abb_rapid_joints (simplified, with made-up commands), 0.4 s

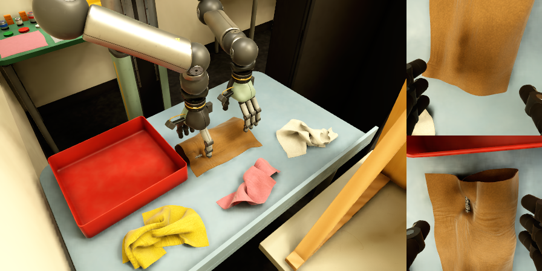R joints 67 21 -107 85 -63 -19 -28, 460 -95 72, 0 0 -100, -100 0 0, 103, tips 0 -61 145, 23 60 147, 0 60 147, -23 60 147. L joints 5 -2 -22 93 -1 -98 26, 462 74 95, 0 0 -100, -100 -5 0, 105, tips 0 62 146, 23 -60 147, 0 -60 147, -23 -60 147. Torso joints 916. Base. Camera 974 -440 714, -58 41 -70, 60 80 -2
T_ROB_R: MoveAbsJ [66.9,21.2,-106.8,84.9,-62.6,-19.3,-27.9], v10, fine, tool0;
T_ROB_R: g_MoveTo 102.9;
T_ROB_R: Set_thumb [0.0,-60.8,145.0];
T_ROB_R: Set_index [23.0,59.6,147.0];
T_ROB_R: Set_middle [0.0,59.8,147.0];
T_ROB_R: Set_ring [-23.0,60.0,146.7];
T_ROB_L: MoveAbsJ [4.7,-2.0,-22.1,93.3,-1.3,-98.4,26.1], v10, fine, tool0;
T_ROB_L: g_MoveTo 104.5;
T_ROB_L: Set_thumb [0.0,61.9,145.5];
T_ROB_L: Set_index [23.0,-60.2,147.0];
T_ROB_L: Set_middle [0.0,-60.4,147.3];
T_ROB_L: Set_ring [-23.0,-60.4,146.7];
Set_torso [916.3];
Set_base [0.0,0.0,0.0];

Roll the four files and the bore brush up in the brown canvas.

T_ROB_R: MoveAbsJ [68.9,22.0,-105.4,87.3,-65.5,-18.5,-26.2], v60, fine, tool0;
T_ROB_R: g_MoveTo 104.8;
T_ROB_R: Set_thumb [0.0,-62.2,144.9];
T_ROB_R: Set_index [23.0,60.2,146.9];
T_ROB_R: Set_middle [0.0,60.1,146.9];
T_ROB_R: Set_ring [-23.0,60.4,146.6];
T_ROB_L: g_MoveTo 105.2;
T_ROB_L: Set_thumb [0.0,62.2,145.4];
T_ROB_L: Set_index [23.0,-60.6,147.0];
T_ROB_L: Set_middle [0.0,-60.8,147.2];
T_ROB_L: Set_ring [-23.0,-60.8,146.7];
